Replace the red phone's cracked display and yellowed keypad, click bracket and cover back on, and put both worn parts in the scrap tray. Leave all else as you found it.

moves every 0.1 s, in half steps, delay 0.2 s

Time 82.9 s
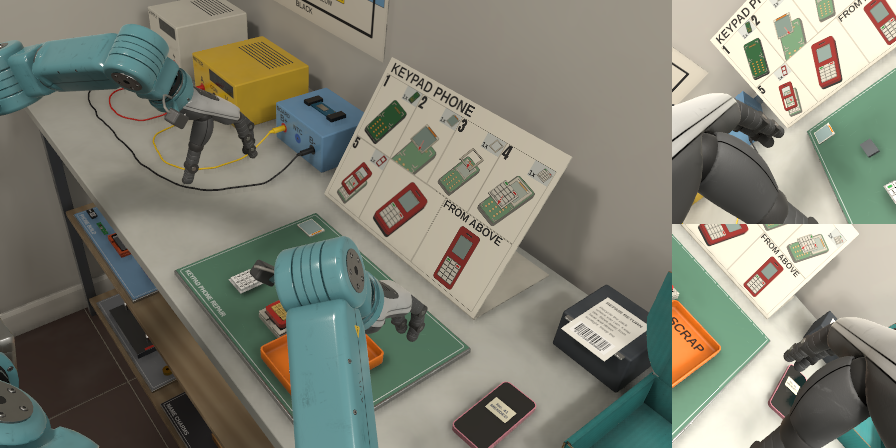C538 R517652384500600500572500570096t515488623i521606624m504606625e503640303 L461642468500600500428500430096t515512623i521394624m504394625e379616481

hold
R500494500 L500494500e503504497
R498480499e495486502 L498478499e505508491
R499462497e492472504 L499462497e508500484
R499450497501500498500e492462504 L499450497501500498500e510490480
R500444500e495460509 L498446499e510484480
R499450502e493462508 L500452500e510482480
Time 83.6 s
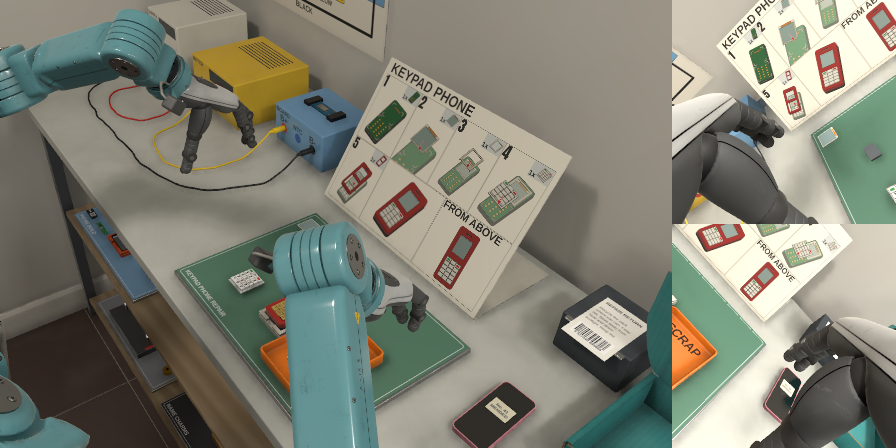C538 R517644384501600500572499570096t515488623i521606624m504606625e502634304 L460634468501600500428500430096t515512623i521394624m504394625e381615478

R500456500e492462504 L502458501e508478479
R500460500e491464501 L500460500e508480479
R502466501e490466503 L499464502e506484479
R501478503499500502500e489472500 L501478503e506492479
Re494488500 L501494503499500502500e508506484
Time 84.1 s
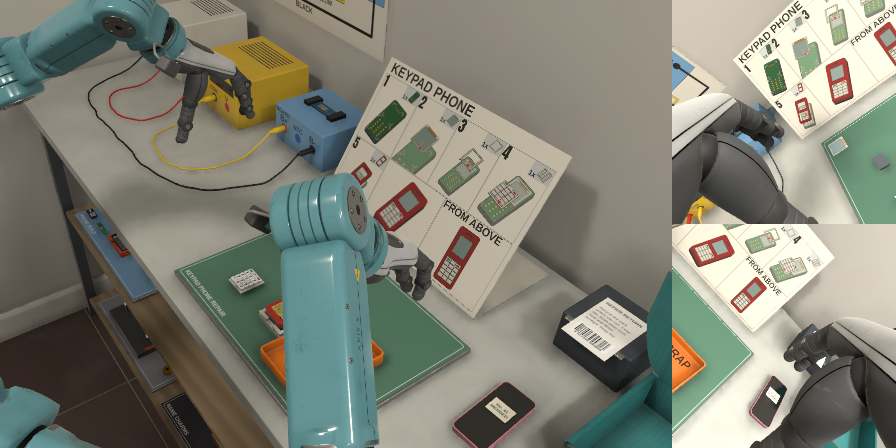C538 R517632384500600500572500570096t515488623i521606624m504606625e500624306 L460621468501600500428500430096t515512623i521394624m504394625e383610473

L502502501
R502502501
hold
hold
Lt501500500i500499500
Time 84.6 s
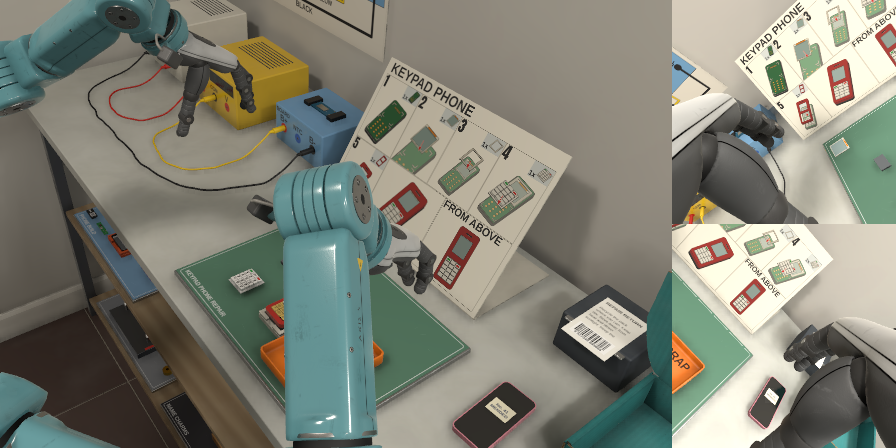C538 R517631384500600500572500570096t515488623i521606624m504606625e499622306 L461621468500600500428500430096t515512623i521394624m504394625e384611471

Lt520488503i501493497m500496500
Lt550458495i502483492m500486497
Lt559428477i504468479m500466488
Lt535411458i505470478m500466485
Lt495420455m500471482
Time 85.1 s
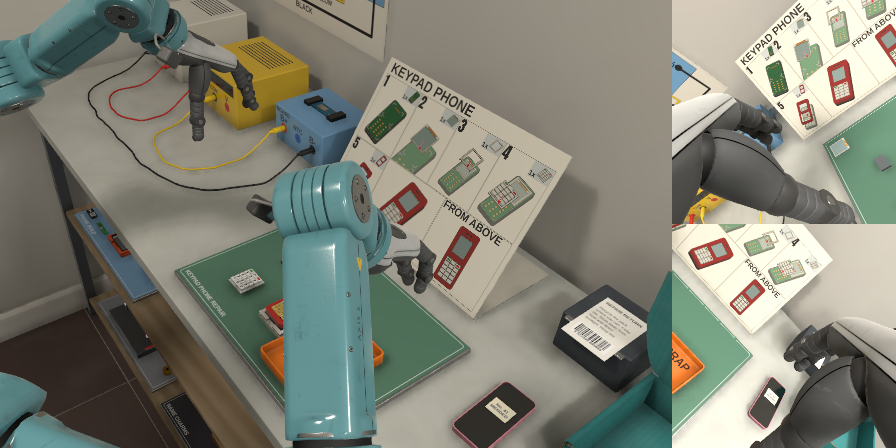C538 R517631384500600500572500570096t515488623i521606624m504606625e499622306 L461621468500600500428500430084t563477620i523379617m504378622e384611471

Lt478450471i502491491
Lt481479489m500492492
Lt491497502i501501500m500508507
Lt493507511i502512510m501553523
Lt488515516i502521515m501600501
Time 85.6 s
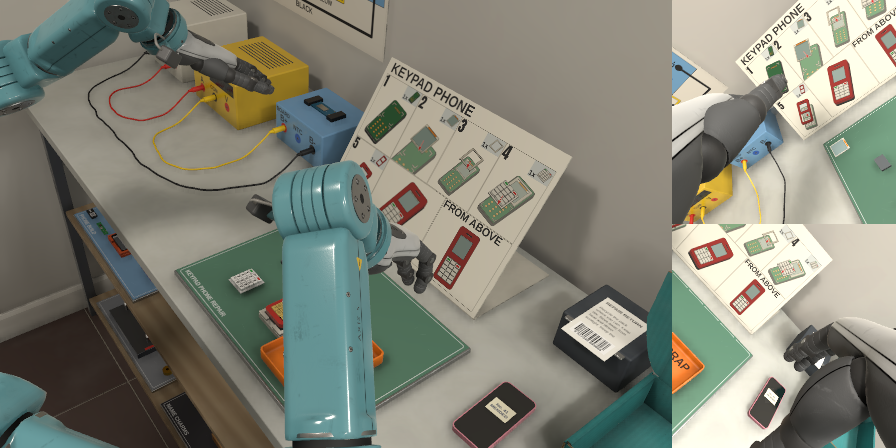C538 R517631384500600500572500570096t515488623i521606624m504606625e499622306 L461621468500600500428500430028t559399576i526362603m504350606e384611471

Lt479520515i502519512m501597452
Lt480516508i501512506
Lt486509503
Lt494503501i501501500
Lt498503501i501501500m500500494
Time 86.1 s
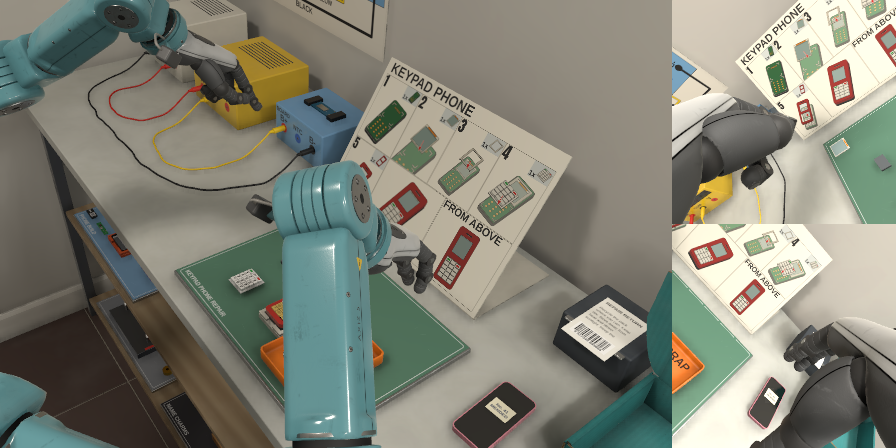C538 R517631384500600500572500570096t515488623i521606624m504606625e499622306 L461621468500600500428500430000t535419594i528390622m505461571e384611471

R494500504500496500500t500503501i500497501m500497500 L495500496500502500500i501499499m500499495
R472502517500484500500t500508501i500492501m500491500 L473504479501510498500i500497498e473498516
R447506534500470500500t500512501i500489501m500488500 L450514462501520498500i500496498e444494530
R421514552500456500500t500512500i500488500m500488500 L430536446500530500500e424510532
R407522559502446501500t500511500i500489500m500488500 L420556438500536500500e419534523
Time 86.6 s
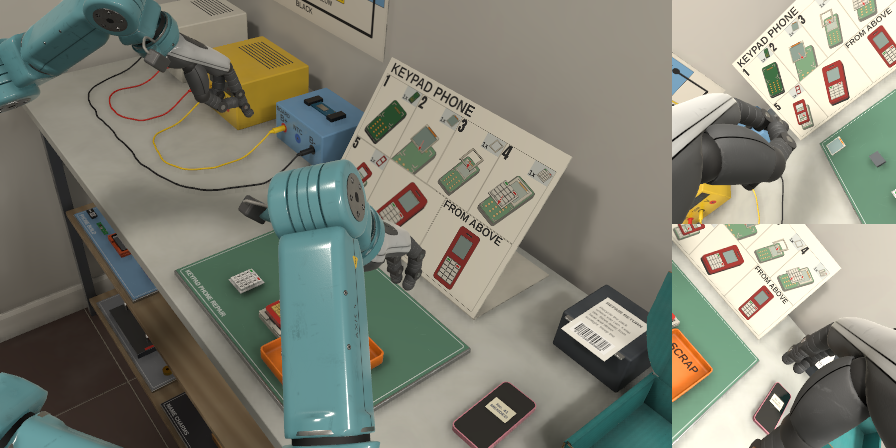C538 R510632389500600500560500580083t515498625i521596626m504596625e499623308 L453623463501600501421501438000t533422595i528394624m505460564e378611474

R402534562502442501500t500512500i500489500m500488500 L422576439500540500500
R405544561502442501500t500508500i500496500m500497500 L428586446500540500500
R410552558502442501500t501523498i500486499m500493499 L435594450498540499500
R413560555502442501500t500502500i500497500m500497500 L440600454498540499500e406558489
R416566554502442501500t501514498i500490499m500492499 L445604458500540500500
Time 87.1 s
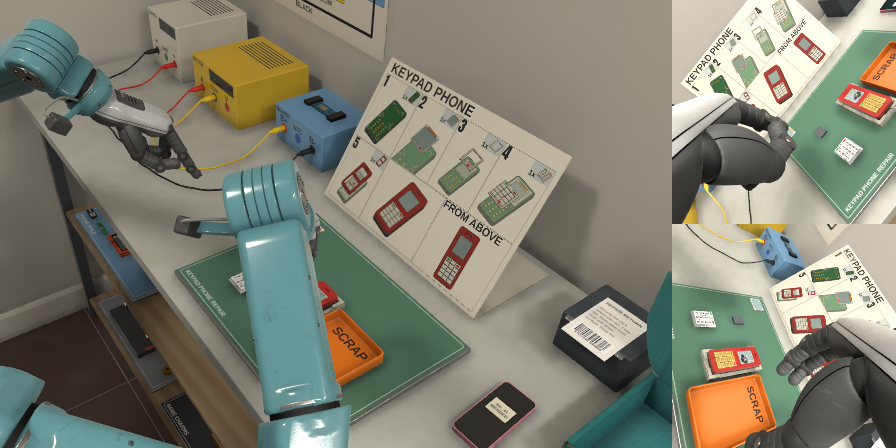C538 R487642404500600501515499599056t515513624i521583625m504585625e496631319 L436642449502600501406502467000t533422595i528394624m505460564e355623477

R418572553500442500500t499492500i500504500m500500501 L450606462501540498500
R422576550500444500500m500501500 L454608464499538497500
R424580549502444501500 L457606467499536497500
R428582546502442501500m500501500 L464590472500532500500
R433582543502444501500 L473568479500524500500
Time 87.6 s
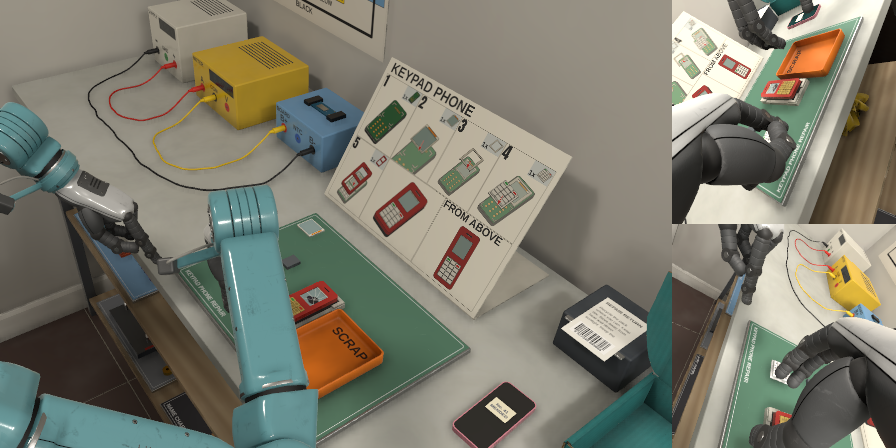C538 R465662418499600501462499593054t515513624i521581625m504582625e490641332 L422671439504600500400504502000t533422595i528394624m505460564e331633472

R446572535502454501500 L486536491500512500500
R461556526502464501500 L496512499500504500500
R478530513502480501500
hold
L500498500
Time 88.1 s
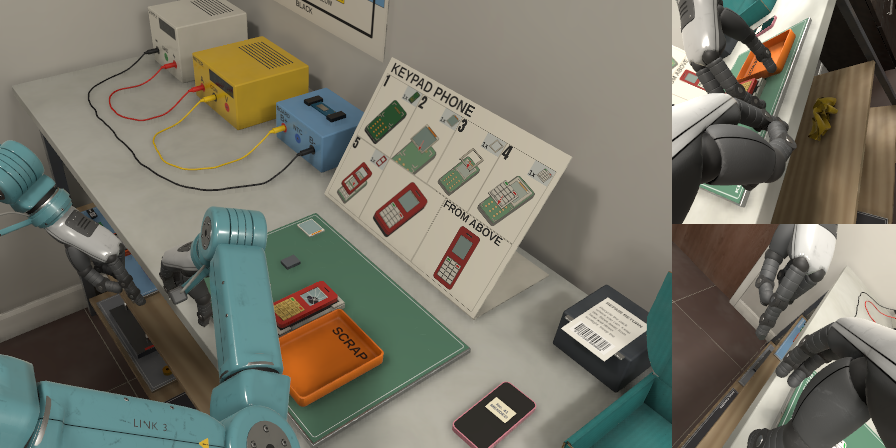C538 R452678427498600501431498572055t515512624i521582625m504582625e483646342 L419680436504600500401504514000t533422595i528394624m505460564e327634470

hold
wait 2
B504500498
B516498493
B531496486
B544495480
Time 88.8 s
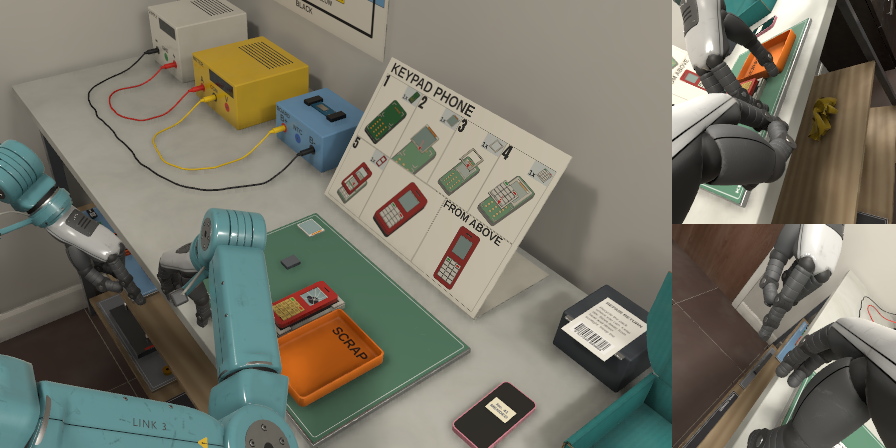C538 R453678427498600502431497572055t515512624i521582625m504582625e485646343 L420680437504600500401504514000t533422595i528394624m505460564e330634472

B552494477
B556494475
B554494475
B548494478
B538496483
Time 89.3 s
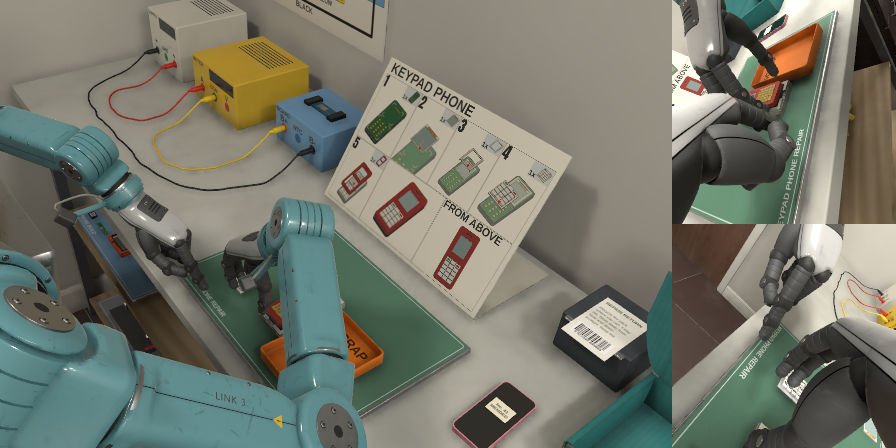C538 R484678437498600502438497579055t515512624i521582625m504582625e506646350 L452680450504600499403504523000t533422595i528394624m505460564e364634493

B524498489
B509499496
R497498497500500498500
R497498497
hold
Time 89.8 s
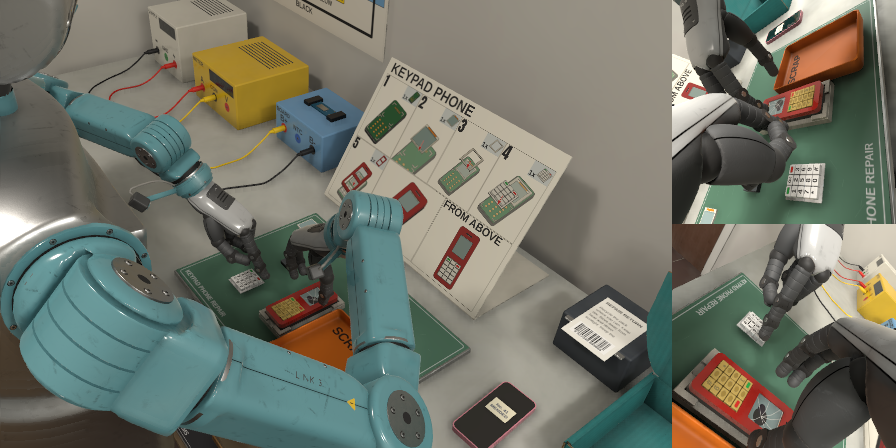C538 R496678441498600502441497581055t515512624i521582625m504582625e516646352 L465680455503600499404503527000t533422595i528394624m505460564e378634500

hold
hold
hold
R492520506500498500500 L517508469500476500500
R485540511 L537514439500454500500
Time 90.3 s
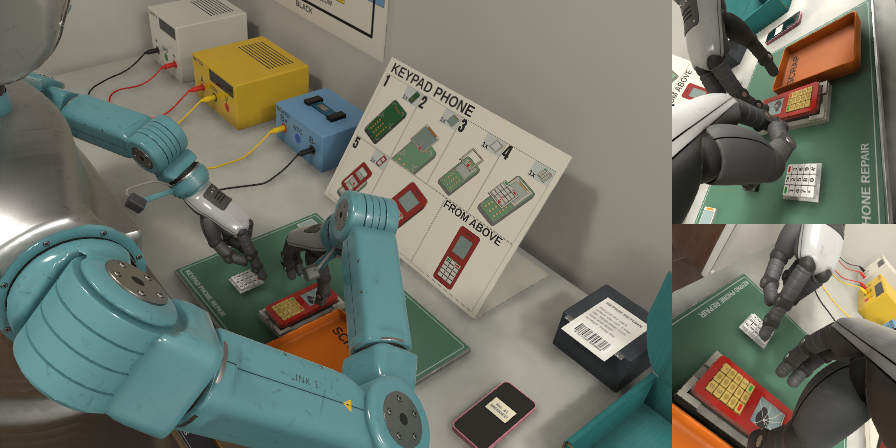C538 R496678440499600502441498581055t515512624i521582625m504582625e515646352 L464680454504600499404504527000t533422595i528394624m505460564e378634500

R490538508500498500500 L544512424500444500500
R498526502 L541512429500446500500
R500514500 L524516456500464500500
R500506498 L508518483
R503502497 L500514498
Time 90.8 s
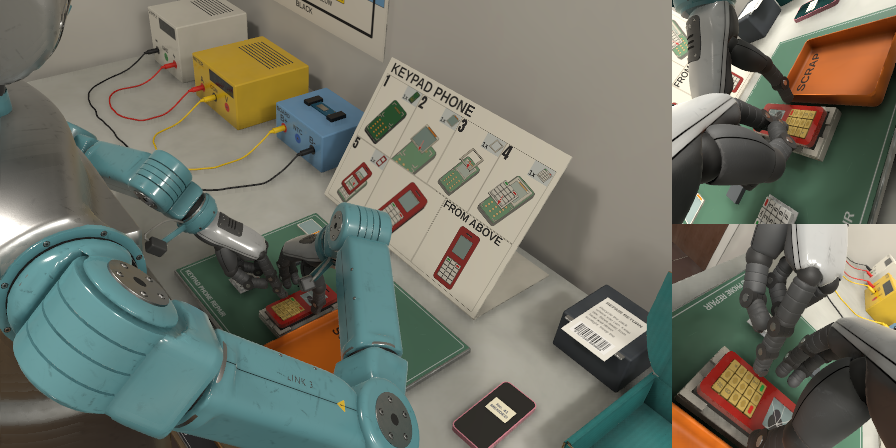C538 R494686442499600502440498580055t515512624i521582625m504582625e513648353 L473684439503600500401503487000t533422595i528394624m505460564e395655483

R506500493
R508500492
R506500493 Li501496497
R502502498t501499501 Li501496497
R497504503 Li501495496
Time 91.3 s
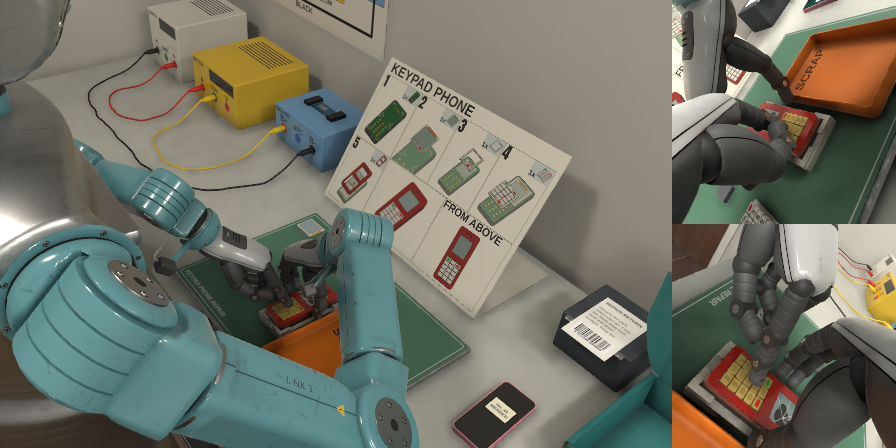C538 R495686440499600502440498580055t515512624i521582625m504582625e513648351 L473686438503600500401503484000t533422595i528394624m505460564e394656482

R497508505
R497510503 Li501496496
Li500498498
Li500501500
Li500502501
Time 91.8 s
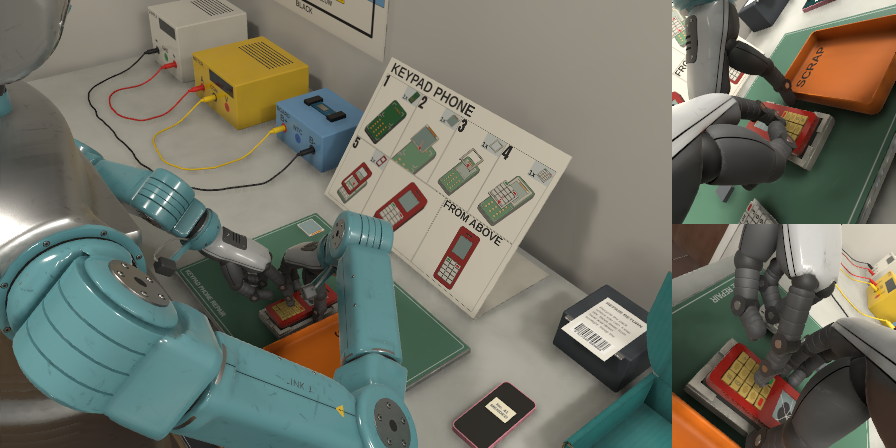C538 R494688441499600502440498580056t515511625i521582625m504582625e513649352 L473686438503600500401503485000t533422595i529388620m505460564e394656482

hold
Rt500502500i500497500m500497500
R500500502498500500500t500504500i500495500m500495500 L500504500i500500501
Ri500495500m500495500 L498510500
Rt500504500i500495500m500495500 L496516501
Rt500504500i500495500m500495500 L492522500
Rt500504500i500495500m500495500 L490530500
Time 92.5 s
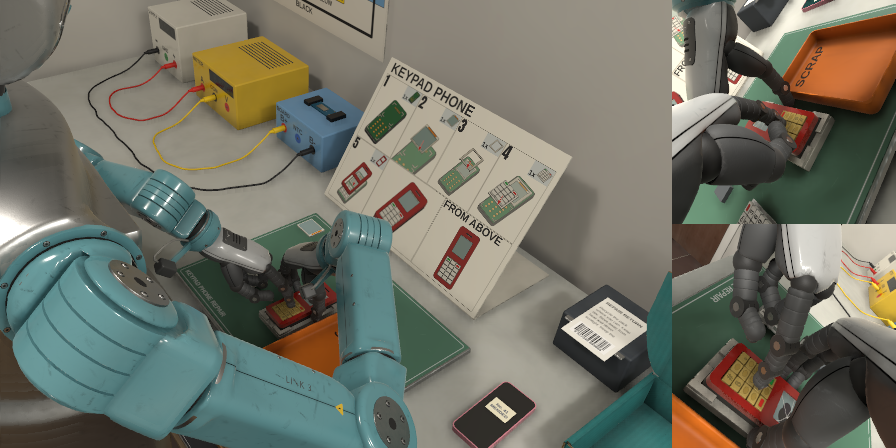C538 R494688441499600501440499580048t515514625i521577625m504578625e513649353 L473687438504600500401504485000t533422595i529389621m505460564e393656482

R502500500t500508498m500498499 L490534500i499503501
Rt502526494i500485497m500492498 L492534500i499506502
Rt504542485i499474492m500487495 L494532501i499506503
Rt505545483i499470490m500484495 Li500507503
Rt505546482i499468489m501482494 Li500509504
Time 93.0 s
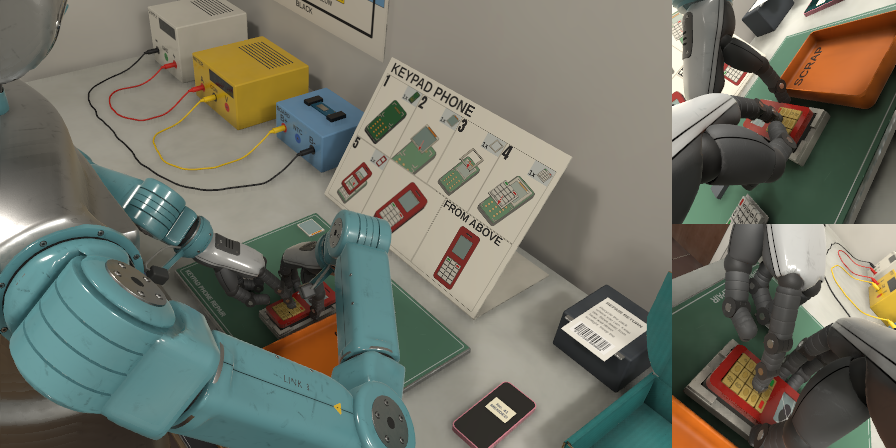C538 R494688441499600501440499580042t515518624i521574625m504575625e513649352 L472689438510600500402509485000t533422595i529382618m505460564e389656482

Li500510504
R502496500t505546481 Li500512505
Li500513505
R502494500 Li500514506
R502492500 Li499514506
R502490502 Li499515506
R502486502 Li499516506
R502484500 Li499517506
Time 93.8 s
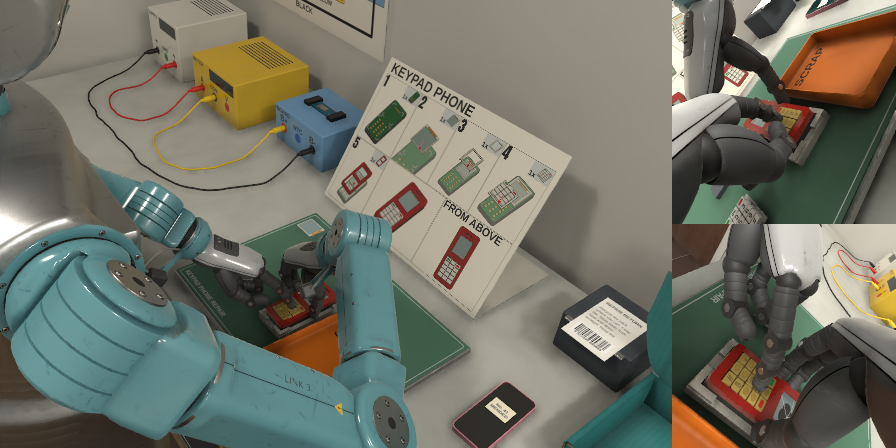C538 R494687441499600501440499580041t515518624i522574625m505575625e513649353 L472689438510599500402510485000t533422595i529383618m505460564e388656482

R502484500 Li499518507
R502494500 Li499519507
R502494500 Li499520507
R502494500 Li498522507
Li498523507
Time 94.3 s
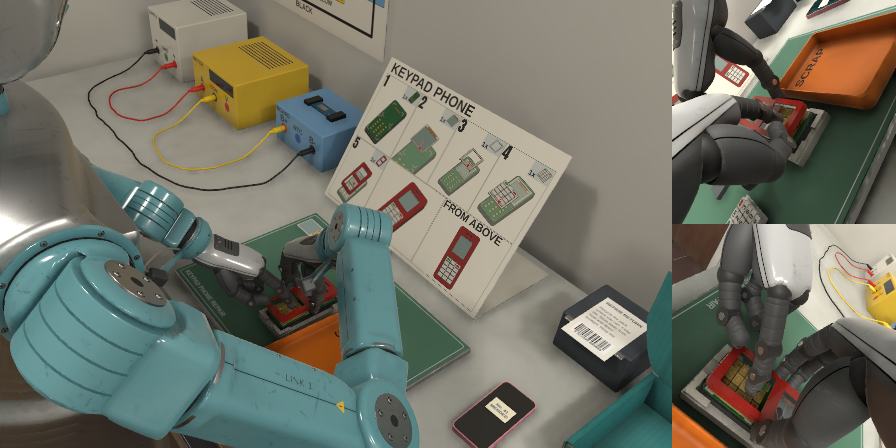C538 R494684441499600501440498580041t515518624i522574625m505575625e513648353 L472689438511599500402511484000t533422595i530385619m505460564e388656482

R502500500 Li498523507
Li498524507
Li498524507
Rt505543483i498470490m500483495 L492526500i498525507
Rt504537488i498475493m500486496 L498500502
Rt503530492i499479495m500488497 L506472501i497525506e548492507
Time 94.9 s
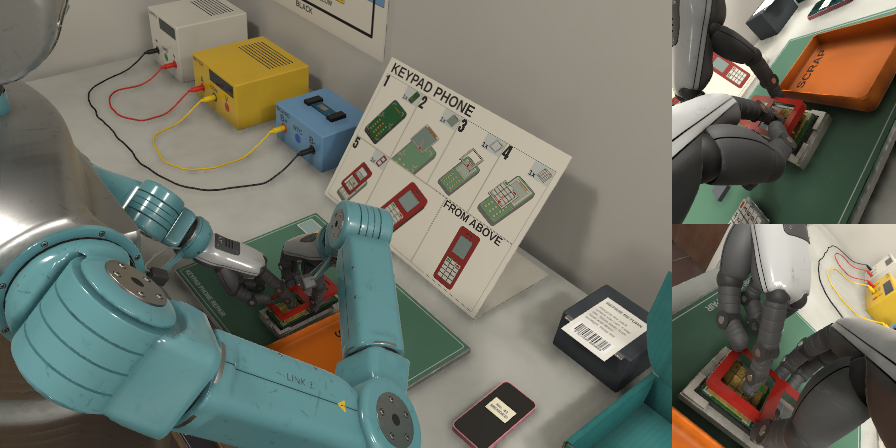C538 R494683441499600501440498580041t515518624i521574625m505575625e514647353 L473688438511599500402511484000t533422595i529387621m505460564e389656482

Rt502526493i501482495m500490497 L502454498i497521504e549488509
R500498500t501524494i500483496 L497446497i498512501
Rt501522495i500485497m500491498 L495454495i500493499
R506498501t501521496i499486497m500492498 L491470502500504502500i501487498
R534496504t501520496i500487497m500493498 L472490541500522502500i502484497
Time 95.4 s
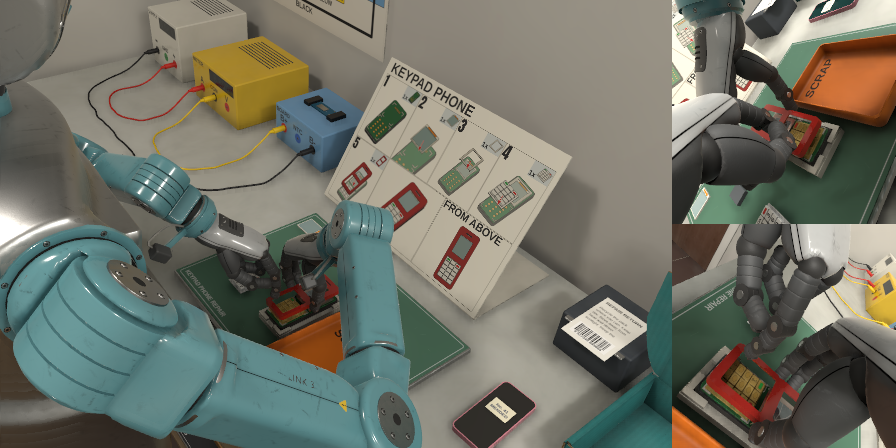C538 R494683441499600501440498580042t516517624i521574625m504574625e514647353 L472677438504600500401504485000t533423595i527411626m505460564e398654483

R568496507t500519496 L451506581502544502500i501489497
R600498512t500519497i500488498 L438510603500556500500i501491497
R616502514m500494499 L441508597498552500500i501493498
R608510512t501518497 L465502562498532498500
R586518509 Li500498499
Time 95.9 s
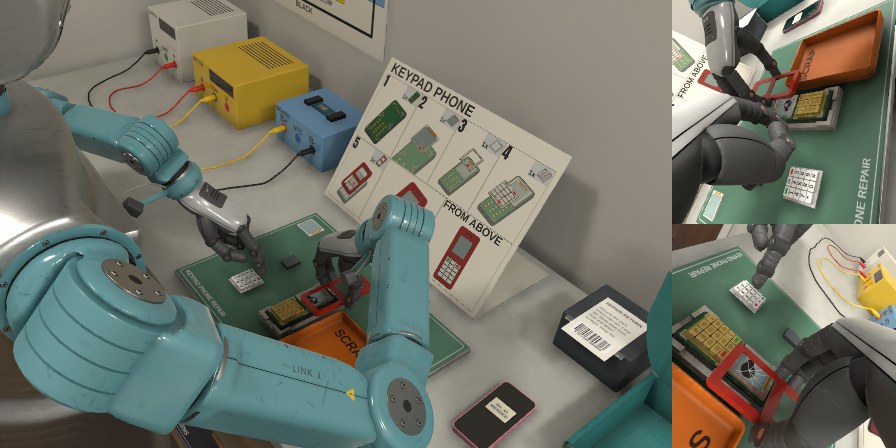C538 R514683443499600501440498580043t516516624i521574625m504574625e517642356 L460677457503600499402503521000t533423595i529392622m505460564e373633500

R548528505 L499502504
R516532502t501518497i499489498
R502528500
R500520500
hold
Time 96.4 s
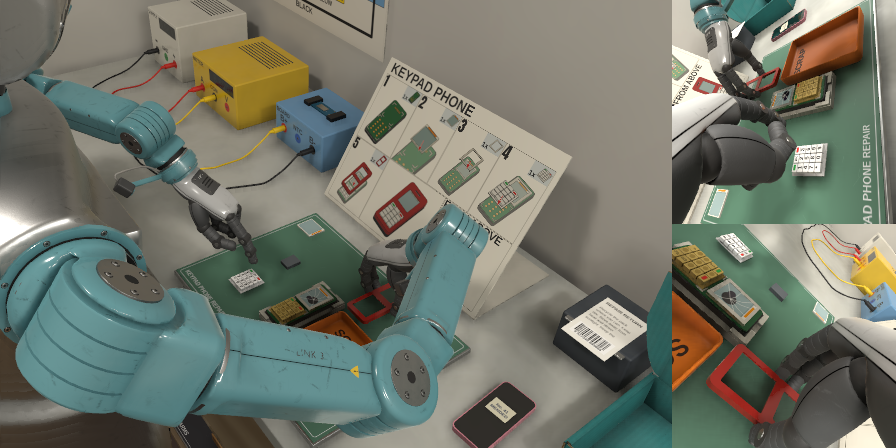C538 R526690445499600501440498580043t516516625i521574625m504574625e517640361 L459677460504600499403504526000t533423595i529390621m505460564e370629501

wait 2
Rt500509499i500494499m500497499
R500500500t499500500i500499500m500499500
R500498500t500499500i500501500m500501500
R500496500t500499500i500502500m500502500
R500494500502500500500t500499500i500503500m500503500
R500488500t500498500i500503500m500503500
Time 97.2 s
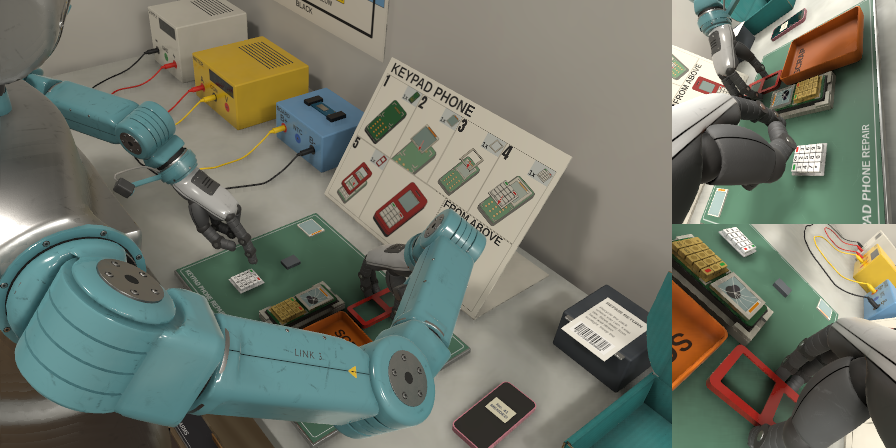C538 R526690444499600501440499580046t515514625i521575625m504575626e517640361 L459677460504600499403504526000t533423595i529390621m505460564e370629501

R500476500t500495500i500506500m500506500
R500464500t500497500
R500454498
R500450500
R500466500t500501500
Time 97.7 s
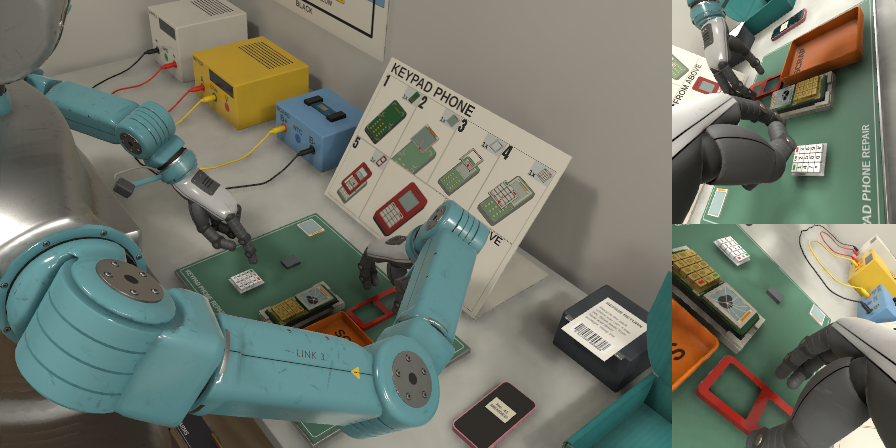C538 R526682444499600502440498580057t515511625i521582625m503582626e519638360 L459677460504600499403504526000t533423595i529390621m505460564e370629501

Rm501500500
hold
R500500500
hold
Rt500497500i500503500m500495498
Rt500490501i498511501m500481489
Rt500482500i496519500m501468472
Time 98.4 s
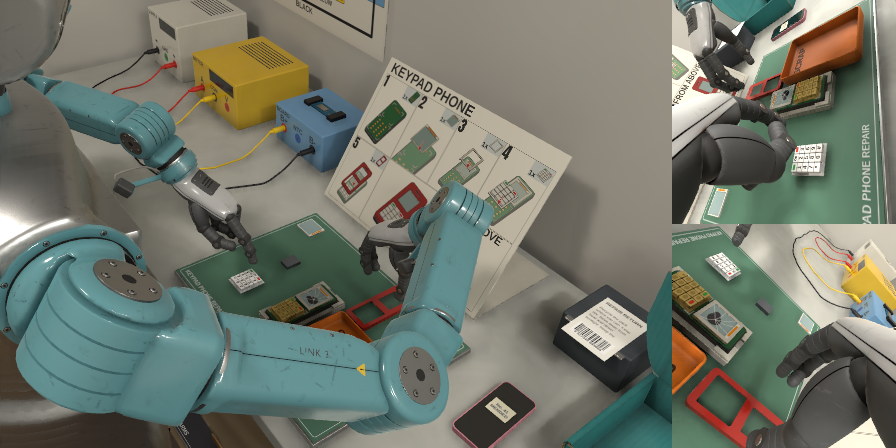C538 R526678444499600502440498580056t515511625i521583625m504581625e520637360 L459677460504600499403504526000t533423595i529390621m505460564e370629501

Rt500480498i495519498m501468460
Rm503481462
Rt500493498
hold
Rm500500496
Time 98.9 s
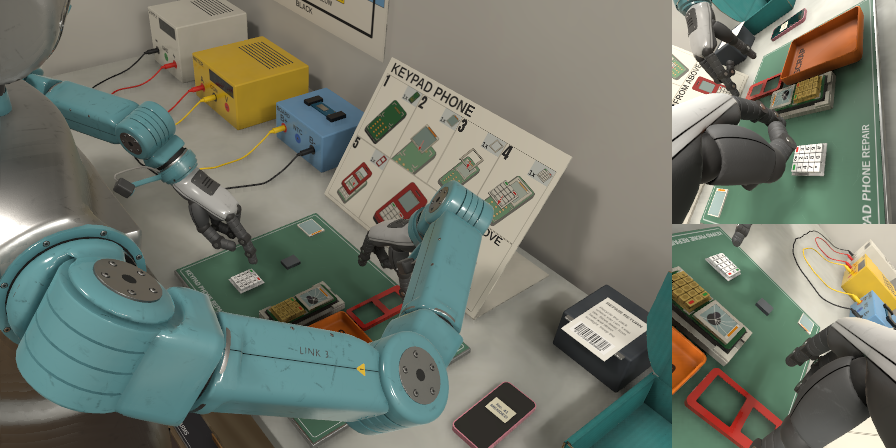C538 R526678444499600502440498580070t515490624i516605624m506544581e520637360 L459677460504600499403504526000t533423595i529390621m505460564e370629501

Rm500500498
hold
R494502499t500510501i500495501
R482502496t500515501i500490501
R469504493t500515499i500488501
R459506491498500500500t500512493i500487495
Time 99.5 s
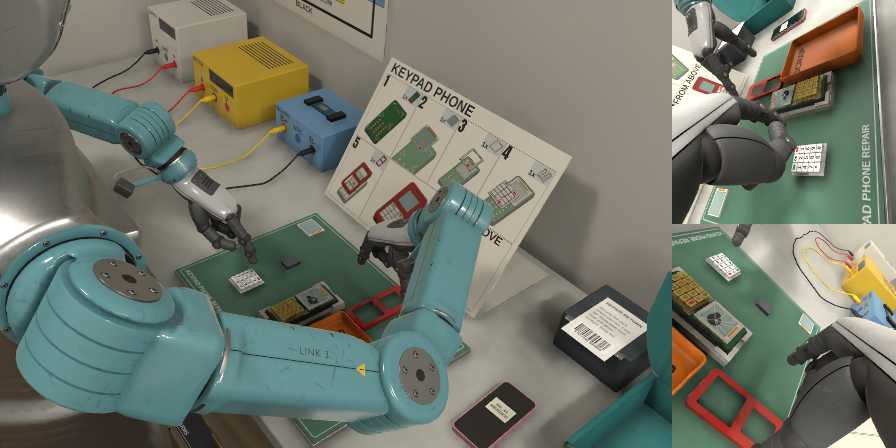C538 R525678444499600502440498580065t515493624i515602625m506544574e520637359 L459677460504600499403504526000t533423595i529390621m505460564e370629501

R455508490t501512485i500487488
R451508491t501509487i500488486
R451506491t500504499i500496498
R453506489t499500498i499501498
R453506489t499501496i500499495
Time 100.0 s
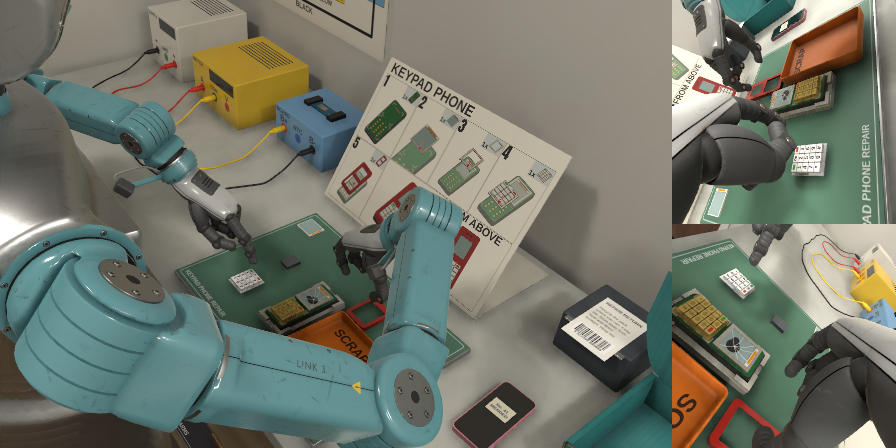C538 R513680442499600501440499580033t516514611i516580613m506544574e518642355 L459677460504600499403504526000t533423595i529390621m505460564e370629501

R453502491t500500495
R453500491498500500500e498506489
R453500489t500500499
R453500489
R453500489t500500499
